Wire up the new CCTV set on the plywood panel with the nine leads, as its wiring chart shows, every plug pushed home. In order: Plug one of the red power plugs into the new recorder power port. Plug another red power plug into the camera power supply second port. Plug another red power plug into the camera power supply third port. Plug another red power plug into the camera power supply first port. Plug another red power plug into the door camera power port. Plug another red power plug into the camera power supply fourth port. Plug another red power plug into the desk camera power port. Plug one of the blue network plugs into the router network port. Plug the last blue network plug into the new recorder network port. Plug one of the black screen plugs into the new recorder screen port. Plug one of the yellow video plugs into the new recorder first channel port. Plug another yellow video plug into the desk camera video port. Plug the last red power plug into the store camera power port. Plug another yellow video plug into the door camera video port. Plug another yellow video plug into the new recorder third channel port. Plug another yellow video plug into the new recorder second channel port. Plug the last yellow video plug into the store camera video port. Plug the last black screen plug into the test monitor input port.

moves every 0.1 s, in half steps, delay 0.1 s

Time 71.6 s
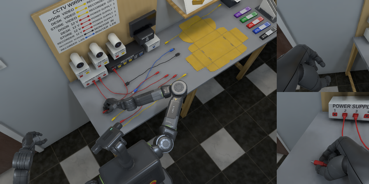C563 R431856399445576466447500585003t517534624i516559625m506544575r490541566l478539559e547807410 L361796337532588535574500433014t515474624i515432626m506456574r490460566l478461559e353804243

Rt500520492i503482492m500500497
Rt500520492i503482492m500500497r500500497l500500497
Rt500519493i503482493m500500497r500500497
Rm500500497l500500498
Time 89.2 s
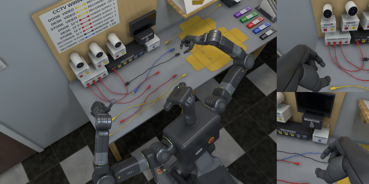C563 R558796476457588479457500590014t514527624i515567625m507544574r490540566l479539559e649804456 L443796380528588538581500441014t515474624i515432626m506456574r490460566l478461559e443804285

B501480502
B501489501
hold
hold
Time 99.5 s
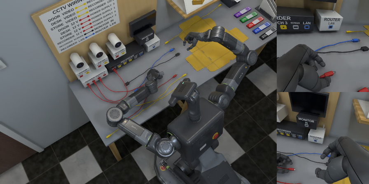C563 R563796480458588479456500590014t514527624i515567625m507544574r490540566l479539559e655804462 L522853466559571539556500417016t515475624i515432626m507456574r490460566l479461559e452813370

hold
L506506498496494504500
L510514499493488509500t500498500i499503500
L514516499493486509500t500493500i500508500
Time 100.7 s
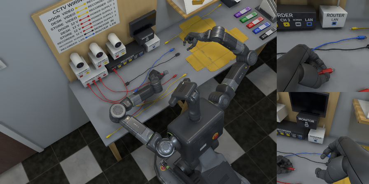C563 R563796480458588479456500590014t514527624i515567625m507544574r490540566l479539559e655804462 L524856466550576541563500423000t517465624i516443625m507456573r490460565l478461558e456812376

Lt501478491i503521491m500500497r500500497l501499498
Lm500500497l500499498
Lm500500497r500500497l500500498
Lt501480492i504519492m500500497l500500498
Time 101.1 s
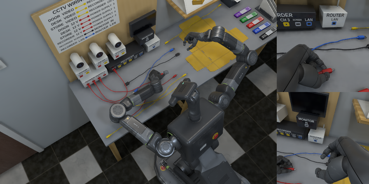C563 R563796480458588479456500590014t514527624i515567625m507544574r490540566l479539559e655804462 L524856466550576541563500423000t516464624i516443625m507456569r490460561l479460555e456812376

Lt501482493i504517493m500500497r500499497l500499498
Lt500483494i502516493m500500497l500499498
Lt500485495i497515494m500500497r500499498
Lm500499498r500499498l500499499
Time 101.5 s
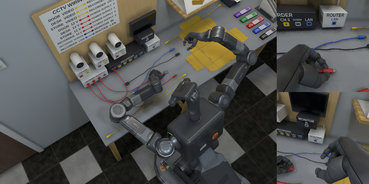C563 R563796480458588479456500590014t514527624i515567625m507544574r490540566l479539559e655804462 L524857466550576541563500423000t517464624i520443625m507456565r490459558l478459552e456812376

Lt501486495i502514495
L500496498r499499499
L500474498t501486495i502513495r499499499
L494450494500498500500
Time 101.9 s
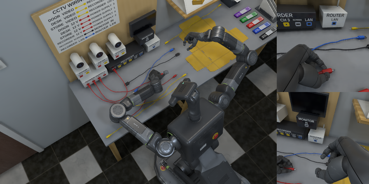C563 R563796480458588479456500590014t514527624i515567625m507544574r490540566l479539559e655804462 L524856466550576541563500423000t516464624i516443625m507455563r490458556l478458551e456812376

L472440480502486500500t500491497i501509497
L447444468502476500500t500495498i501505498r500499500
L429458460502468500500m500500501r500500501
L422468456502464500500t501492498i501508498e478476456
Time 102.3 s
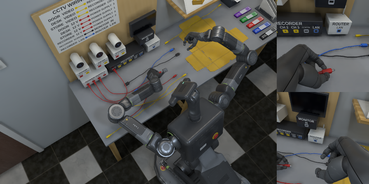C563 R563796480458588479456500590014t514527624i515567625m507544574r490540566l479539559e655804462 L519846463546576546570500429001t516465624i516442625m507455563r490457556l478458551e454806371

L420474456502462502500t501487496i502512496e480474455
L422476456502462502500t502483494i503517493
L420474456502462500500t502482493i503518492m500500499r500499499
L420474456502462500500t502481493i503519492
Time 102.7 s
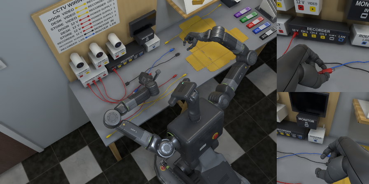C563 R563796480458588479456500590014t514527624i515567625m507544574r490540566l479539559e655804462 L502840455532575557587501450000t516464624i516443625m507455564r490457557l478458551e450801362

L422476456502462500500t502480492
L422476458502464500500t502479492i504520492
L422474458502464500500
L420474458502462502500t501483494i502517493
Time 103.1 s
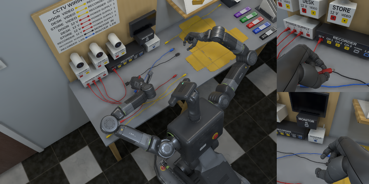C563 R563796480458588479456500590014t514527624i515567625m507544574r490540566l479539559e655804462 L485835446516574565597502475000t516464624i517443625m507455563r490457556l478458551e447799353

L422476456500462502500t502491498i495510496l500500499e495482466
L420476458500462500500t506491498i496511496
L422474458502462500500t506493498i500508497
L422474458502462500500t503494498i500504498m500500501r500500501l501500501
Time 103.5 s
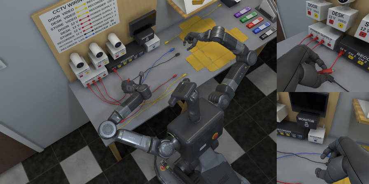C563 R563796480458588479456500590014t514527624i515567625m507544574r490540566l479539559e655804462 L467830438497574568600502502001t516465624i516443625m507455563r490457556l478458550e445796345

L420474458502462500500t500495498m500500502r500501502l501501502
L421474462502462500500t498496499i500504499m500501503l501501503
L419476462502462502500t499493498i501507498
L419476466502462502500t500491497i502510497m499500500l501500500
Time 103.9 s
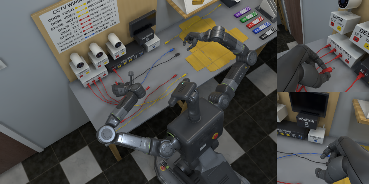C563 R563796480458588479456500590014t514527624i515567625m507544574r490540566l479539559e655804462 L450825430479573566596501529001t518465624i516441625m507456565r490458558l478459552e444796339

L413474471502462500500m500499498r500500499l500499499
L412474475502462500500t500491497i501509497r500499498l500499498
L410476477502462502500e506484504
L410476483502464502500i501510497m500500499e511474509
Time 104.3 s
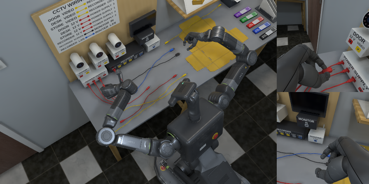C563 R563796480458588479456500590014t514527624i515567625m507544574r490540566l479539559e655804462 L431820424462572558584501554001t517464624i516442625m507455564r490457557l478458552e444796337

L409478495502466502500t500489496i502512496e512478523
L415488511502472500500t500487495i502514495e509494539
L432500533502482500500t500485495i503515494e510500549
L452510546t500484494i503517493e510506553
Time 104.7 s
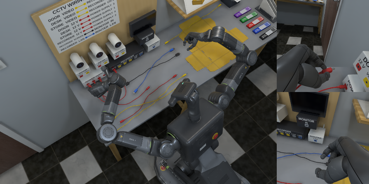C563 R563796480458588479456500590014t514527624i515567625m507544574r490540566l479539559e655804462 L412817423449571549569500572000t517464624i516442625m507455563r490457556l478458551e446792341

L467508545t500482493i503519492
L477504536t501482493
L489498519t501481493
Lt500487496i502513496
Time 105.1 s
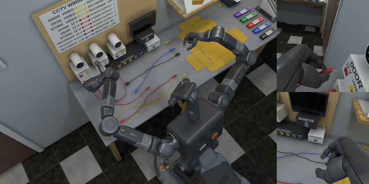C563 R563796481458588479456501590014t514527624i515567625m507544574r490540566l479539559e655804462 L403818432447571547567500575000t517464624i516443625m507455563r490457556l478458551e448793350

Lt500492498i502508498
Lt500493498
Lt500494498i501508497
Lt500494498i500507498
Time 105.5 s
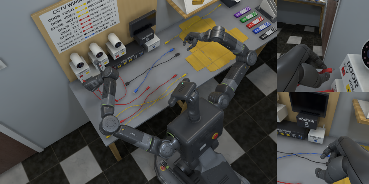C563 R563796480458588479456500590014t514527624i515567625m507544574r490540566l479539559e655804462 L403818432447571547567500574001t516464624i516442626m507455563r490457556l478458551e448793351

Lt500495498i500505498m500500501r500501501l500501501
L502498498m500500502r500501502
Ll501501502
Lt500493498i501507498l501500501
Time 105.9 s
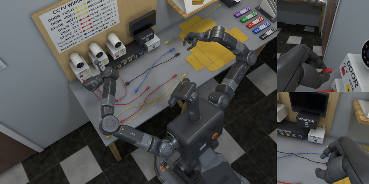C563 R563796480458588479456500590014t514527624i515567625m507544574r490540566l479539559e655804462 L403819432447571547567500574001t516465624i516442625m507455564r490458557l478459552e448793351

Lt500491498i501510497r500500499l501500500
Lt501490497m500500499r500499498l500499499
hold
L498498498500506500500t500491497m500500498l500499499
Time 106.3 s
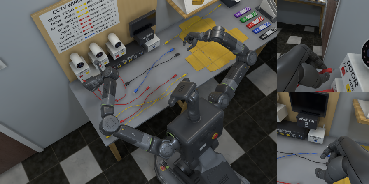C563 R563796480458588479456500590014t514527624i515567625m507544574r490540566l479539559e655804462 L403819432447571547567500574001t516464624i516442625m507455564r490457557l478459552e448793351

L492498503500518500500t500492498i501509497
L488496503500524500500t500493498
L488496503500526500500i501508497
L490496503500524500500t500493498i501507498
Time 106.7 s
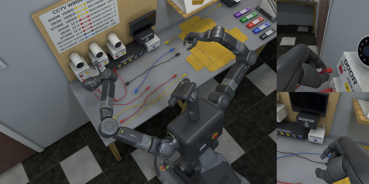C563 R563796480458588479456500590014t514527624i515567625m507544574r490540566l479539559e655804462 L402818434454571553576500565001t516464624i516442625m507455563r490457556l478458551e447793348

L490496503500522500500m500500501
L494496500500516500500l500501500
Lt500494498r500500501
Li501507498l501501501
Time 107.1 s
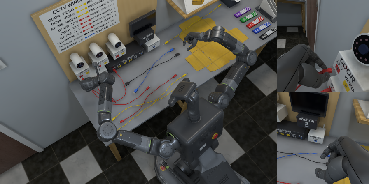C563 R563796480458588479456500590014t514527624i515567625m507544574r490540566l479539559e655804462 L401818435461571559584500555001t516464624i516442626m507455563r490457556l478458551e445795343

Lm500500501r500501501
Lt500495498i501506498
hold
L500500498498498498500
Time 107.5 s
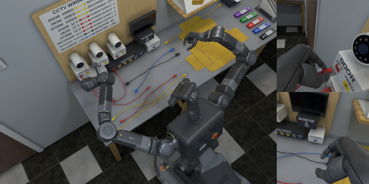C563 R563796480458588479456500590014t514527624i515567625m507544574r490540566l479539559e655804462 L401818435461571559584500555001t516465624i516442625m507455564r490458558l479459552e445795342

L498500498498496496500t500492498i501508498
L496498502t501490497i502509497m499500499r499499499
L494498506i502510496l500499499
L495498508i502510497m500500499
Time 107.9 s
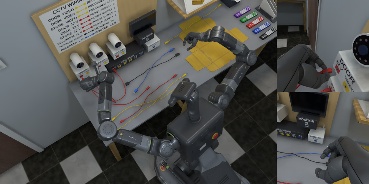C563 R563796480458588479456500590014t514527624i515567625m507544574r490540566l479539559e655804462 L400818435462572557583500556001t516464624i516442625m506455564r490457557l479459552e446794344

L495498508i501509497r500500499
L494498506
L496498504
Lt501490497i501510496
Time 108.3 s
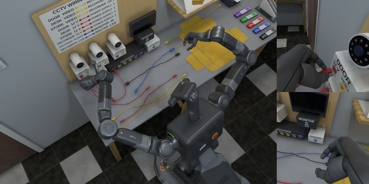C563 R563796480458588479456500590014t514527624i515567625m507544574r490540566l479539559e655804462 L399818437462573557583500556001t515464624i516442625m507455563r490457556l478458551e446795346

Lt502488497i502512496
Lt502486496i502514495
Lt503483494i503517493
Lt503483493i503519492
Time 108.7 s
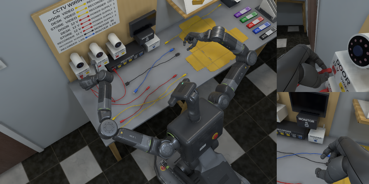C563 R563796480458588479456500590014t514527624i515567625m507544574r490540566l479539559e655804462 L399818437462572557583500556000t515463624i516442625m507455563r490457556l478458551e446795346

L500496500t503484494i503518493
L500494502i503517494
L500494504502496498500t505476490i505525489
L501494508506490494500t505473488i506529486
L499496510507486491500t505472487i506529485
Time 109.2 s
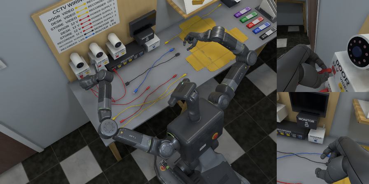C563 R563796480458588479456500590014t514527624i515567625m507544574r490540566l479539559e655804462 L399818437461573557582499557000t515463624i516442625m507455563r490457556l478458551e447794347

L497498512507486491500
L495500514506488494500t506472487
L493500515504492496500
L495500514
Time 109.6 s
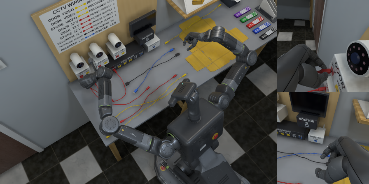C563 R563796480458588479456500590014t514527624i515567625m507544574r490540566l479539559e655804462 L398817439460572556576492565000t513462623i516442625m507455563r490457556l478458551e448794352

hold
Lt509473488i506530485
hold
hold
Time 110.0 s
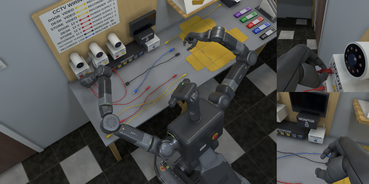C563 R563796480458588479456500590014t514527624i515567625m507544574r490540566l479539559e654804462 L398817439460573556574491566000t512462623i516442625m507455563r490457556l478458551e449794354

L498500502502500500500
L500500496500500500500t507479492i504523490
Lt502493498i501508498
L500498498500500500500t499500500i499499500
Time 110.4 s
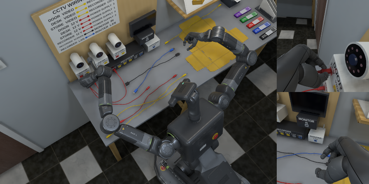C563 R563796480458588479456500590014t514527624i515567625m507544574r490540566l479539559e655804462 L398817439460573555574490566000t514462623i517442625m507455563r490457556l478458551e449794353

Lt499501500i499499500
Lt500502499i500499499
Lt500502499i500499499
Lt500506500i499495500m500500502r500501501l500501501
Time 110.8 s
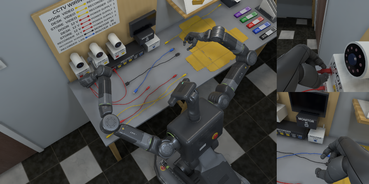C563 R563796481458588479456501590014t514527624i515567625m507544574r490540566l479539559e655804462 L398817439460573555574491566002t513464623i516439626m507455563r490457556l478458551e449794353

Lt501508501i499492500m500501505r500502504l500500503
Lt502507501i499494500m500501504l500501503
Lt502504501i500498500m500502505r500503504l501503504
Lm500502504r500501505l501502504
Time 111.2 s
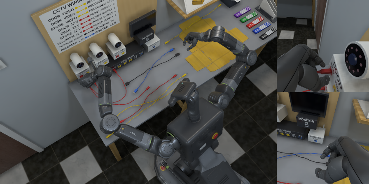C563 R563796480458588479456500590014t514527624i515567625m507544574r490540566l479539559e655804462 L398817439460573555574491566013t514472624i515433625m507456567r490459560l478459554e449794353

Lm500501504l501501504
Lr500499503
Lm499499502r500500502l500500502
hold
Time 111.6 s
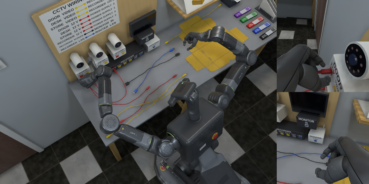C563 R563796480458588479456500590014t514527624i515567625m507544574r490540566l479539559e655804462 L398817439460573555574491566014t515474624i515432626m506458572r490460565l479461559e449794353

Lm500499502r500500501
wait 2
L514486477t501501500i500499500
L531474457
L556474441502506500500t500501500
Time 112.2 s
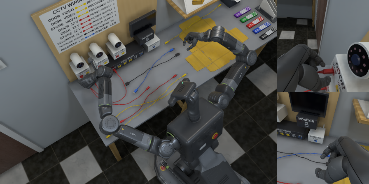C563 R563796481458588479456501590014t514527624i515567625m507544574r490540566l479539559e655804462 L400816437460573555574491566015t515474624i515432626m507457574r490460566l478461559e448794351

L577486438500512500500
L592500441500516500500
L598508444500520500500
L600514446500522500500e493504438
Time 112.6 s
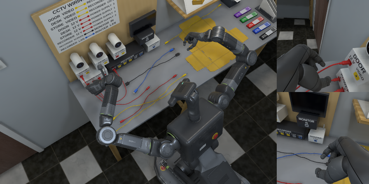C563 R563796480458588479456500590014t514527624i515567625m507544574r490540566l479539559e655804462 L416814425464572559580491559015t515475624i515432626m507457574r490460566l478461559e445792337

L600512448500522500500e498500448
L605512454500524500500e498502456
L607512461500526500500e499502468
L608514475500528500500e501498484
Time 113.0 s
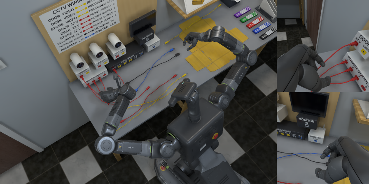C563 R563796480458588479456500590014t514527624i515567625m507544574r490540566l479539559e655804462 L438817415474571565589492546015t515475624i515432626m507457574r490460566l478461559e444793325

L609512489500532502500e502494500
L609512505500536502500e503492518
L608510521500540500500e506484528
L601510534500540500500
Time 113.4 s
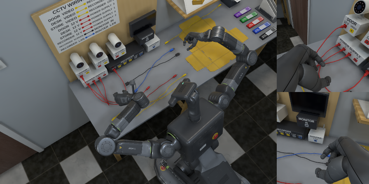C563 R563796480458588479456500590014t514527624i515567625m507544574r490540566l479539559e655804462 L461820414488571570597493524016t515475624i515432626m507457574r490460566l478461559e445792324

L596508544502540502500
L591506553502540502500
L587506555500540502500
L587506557500540502500
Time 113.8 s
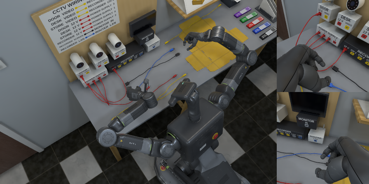C563 R563796480458588479456500590014t514527624i515567625m507544574r490540566l479539559e655804462 L482822424507570571600495495016t515475624i515432626m507457574r490460566l478461559e446789335

L587506557502540502500e515496561
L585506557502540502500e515498557
L585508557502540502500e517502559
L587516555502540502500
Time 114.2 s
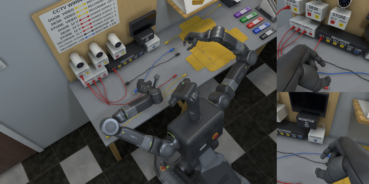C563 R563796480458588479456500590014t514527624i515567625m507544574r490540566l479539559e655804462 L501824437526571566594496467016t515475624i515432626m507457574r490460566l478461559e450788348

L589524553502540502500
L588534549502538502500
L588542545502538502500
L585550539502536502500e523532562
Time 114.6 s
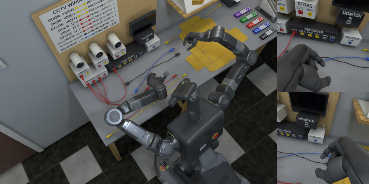C563 R563796480458588479456500590014t514527624i515567625m507544574r490540566l479539559e655804462 L520830448542571557581498442016t515475624i515432626m507457574r490460566l478461559e454791362

L581554534502534500500e525536558
L572552528502530500500e526538554
L560548523502524500500e522540546
L535544515502514500500e513534531
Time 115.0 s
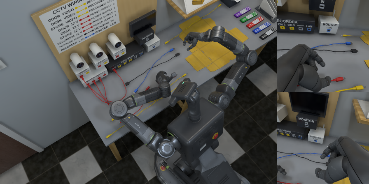C563 R563796480458588479456500590014t514527624i515567625m507544574r490540566l479539559e655804462 L537841455554571546566499425016t515475624i515432626m507457574r490460566l478461559e459798374

L514540505502506500500
L502524498
L500508496
hold
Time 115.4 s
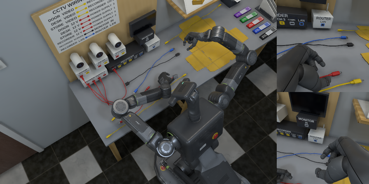C563 R563796480458588479456500590014t514527624i515567625m507544574r490540566l479539559e655804462 L540848456556570544562500422016t515475624i515432626m507457574r490460566l478461559e460804379

hold
hold
L513508511496500504500
L526518526495502508500
L535524531493502511500
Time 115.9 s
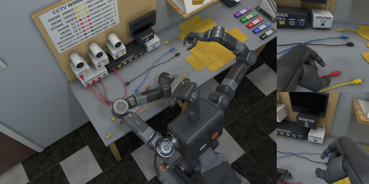C563 R562796480458588479456500590014t514527624i515567625m507544574r490540566l479539559e655804462 L541849457555571544562500422016t515475624i515432626m507457574r490460566l478461559e462804380

L530528528493500509500t500497500i500503500
L520528519496500506500t500491500i500509500
L511526507t500497499i500503499
L504514502t501490497i501510497m500500498r500500498l501499499
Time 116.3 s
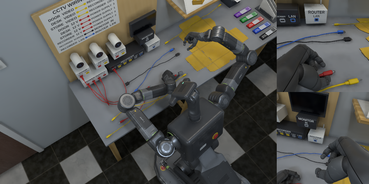C563 R563796481458588479456501590014t514527624i515567625m507544574r490540566l479539559e655804462 L547855463551577539562500421011t515471624i515435626m507457574r490460566l478461559e469805388

Lt499498500i500505500m499500500r500499500l501500500
Lt499500501i500501501
Lt499501500i500499500r500500501
Lt500492497i501507497m500500498r500500498l500500498
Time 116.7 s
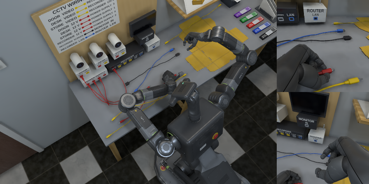C563 R563796480458588479456500590014t514527624i515567625m507544574r490540566l479539559e655804462 L548856463551576540562500421002t516466624i516442625m506457574r490459566l479461559e470806389

Lt501483494i503516493m501500497r500500497
Lt501481493i503517492r500500497l501500497
L500500496t500480493i503518492m500500497r500500497
Lm500500497r500500497l501500497
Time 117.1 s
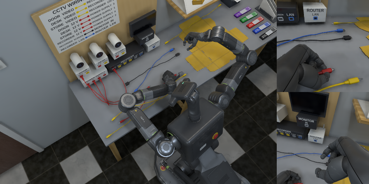C563 R563796480458588479456500590014t514527624i515567625m507544574r490540566l479539559e655804462 L548857464551577540562500421000t517465623i517443624m507457571r490459563l479461557e470806389

Lm500500497r500500497
Lm500500497r500500497l500500498
Lm500500497r500499497l500500498
hold
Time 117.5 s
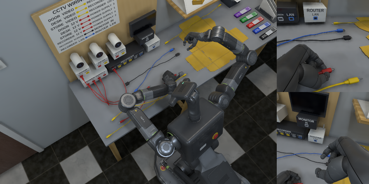C563 R563796480458588479456500590014t514527624i515567625m507544574r490540566l479539559e655804462 L548857463551576540562500421000t517464623i516443624m507456567r490460559l479461554e470806389

L498486496m500500497r500499498l500499498
L498462496
L488436495500494500500t501485494i503516494m500499498r499499498l500499499
L467418489500486500500t500492497i501509497m500499498l500499499e494444474
